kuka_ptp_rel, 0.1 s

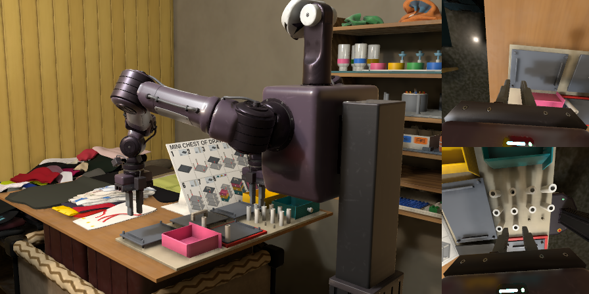R joints 108 46 -123 113 -67 3 64, 434 -211 88, 0 0 -100, -100 0 0, 29. L joints 109 30 -126 81 -66 20 -40, 566 216 117, 0 0 -100, 0 -100 0, 22. Torso joints 785. Base. Camera -620 990 554, 71 -69 -17, -70 -72 0

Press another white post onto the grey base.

; hold
